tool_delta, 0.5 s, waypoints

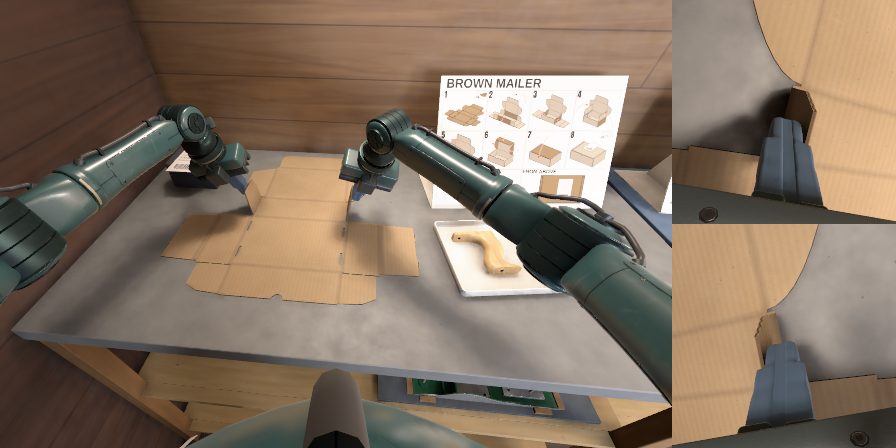R 48 415 543, -20 91 37, 97 25 -9, 0. L -216 415 568, 26 91 32, 97 -25 -6, 0. Base. Head 0 43. Camera 475, 0 68 73, 100 0 0

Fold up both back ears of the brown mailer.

R486459537500500500501 L486540537500500500501 B499500500
